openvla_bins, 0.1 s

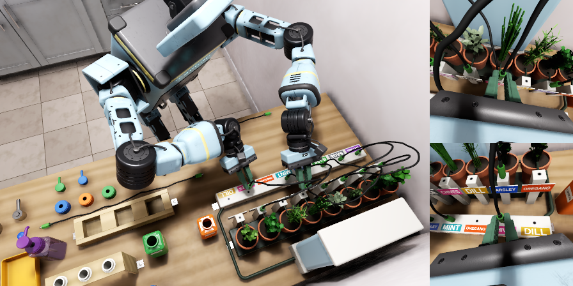R 113 138 929, 38 87 30, -84 47 -29, 13. L 285 130 866, 22 93 28, -95 27 -17, 13. Base. Camera 1833, 2 -48 -88

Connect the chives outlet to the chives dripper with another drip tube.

128 128 128 128 128 128 0 128 128 128 128 128 128 1 128 128 128
